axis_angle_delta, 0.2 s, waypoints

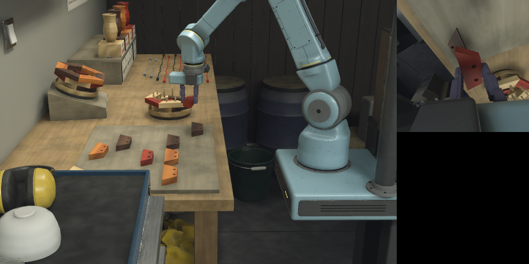R 440 -200 121, -1 0 -100, 98 -21 -1, 30. Camera 429 1436 603, 0 -94 -34, -100 0 0

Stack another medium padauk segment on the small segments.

position: 0.5 -5.3 -0.1; rotation: 0.00 0.01 -1.00 3.7; gripper: 0.1
